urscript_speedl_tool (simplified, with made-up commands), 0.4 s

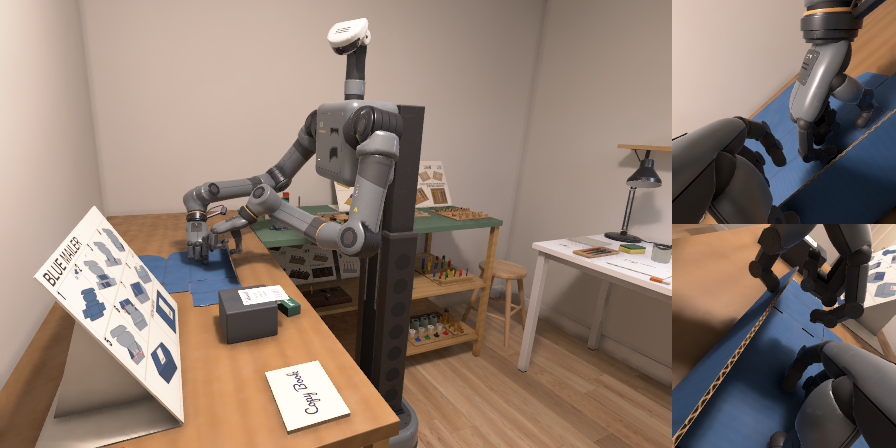R -424 452 1166, -1 100 1, 27 1 -96, 24, tips 17 18 107, 26 74 107, 6 44 73, -13 40 65. L -341 394 1100, -15 99 -6, 94 16 29, 29, tips 17 -15 108, 27 -77 109, 6 -44 75, -13 -40 67. Base. Camera 452, 1 25 97, 100 -4 0

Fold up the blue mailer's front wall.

right: speedl(in_tool([0.000, 0.000, 0.000, 0.00, 0.00, 0.00]), a=5)
right: rq_move(183)
right: set_thumb([0.000, 0.000, 0.000])
right: set_index([0.000, 0.000, 0.000])
right: set_middle([0.000, 0.000, 0.000])
right: set_ring([0.000, 0.000, 0.000])
left: speedl(in_tool([-0.006, -0.044, 0.028, 0.00, 0.00, 0.00]), a=5)
left: rq_move(181)
left: set_thumb([0.000, 0.000, 0.000])
left: set_index([0.000, 0.000, 0.000])
left: set_middle([0.000, 0.000, 0.000])
left: set_ring([0.000, 0.000, 0.000])
set_base([0.000, 0.000, 0.000])
